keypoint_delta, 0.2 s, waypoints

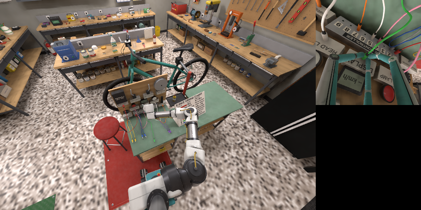R -158 1011 708, -26 79 56, -91 0 -42, 5, tips 0 -19 198, 4 1 200, -4 1 200. Base. Camera 1165, -1 80 59, 100 1 0

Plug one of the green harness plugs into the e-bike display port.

R497500508517499508482499493t500518494i473485485m528485485 B500500500
